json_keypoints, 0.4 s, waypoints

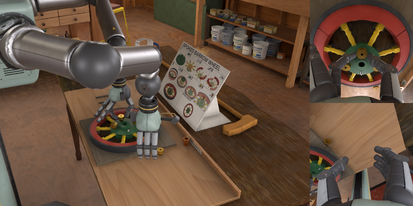R 407 -364 927, 0 0 -100, -49 -87 0, 64, tips 0 -42 145, 23 40 146, 0 40 146, -23 40 147. L 423 -3 840, 0 0 -100, 100 -7 0, 23, tips 0 22 145, 23 -102 129, 0 -19 147, -23 -101 131. Base. Camera 84 -1168 1587, 34 80 -49, 92 -40 0
{"right": {"points": [406.8, -364.2, 1047.2, 427.8, -327.4, 927.3, 386.6, -400.8, 927.1], "thumb": [0.0, -42.2, 144.8], "index": [23.0, 39.5, 146.4], "middle": [0.0, 39.7, 146.2], "ring": [-23.0, 39.9, 147.0]}, "left": {"points": [423.4, -3.0, 960.2, 444.6, -4.8, 840.2, 401.4, -1.8, 840.3], "thumb": [0.0, 22.1, 145.1], "index": [23.0, -102.4, 129.4], "middle": [0.0, -18.9, 146.8], "ring": [-23.0, -101.0, 130.7]}, "base": [0.0, 0.0, 0.000]}

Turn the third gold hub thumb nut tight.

{"right": {"points": [406.9, -363.5, 1047.5, 427.7, -326.8, 927.6, 386.6, -400.1, 927.4], "thumb": [0.0, -42.8, 144.7], "index": [23.0, 39.2, 146.4], "middle": [0.0, 39.3, 146.1], "ring": [-23.0, 39.8, 147.1]}, "left": {"points": [422.9, -2.1, 960.3, 433.5, -9.1, 840.3, 411.2, 4.2, 840.4], "thumb": [0.0, 7.9, 140.2], "index": [23.0, -97.9, 132.9], "middle": [0.0, 0.9, 138.7], "ring": [-23.0, -98.0, 133.1]}}
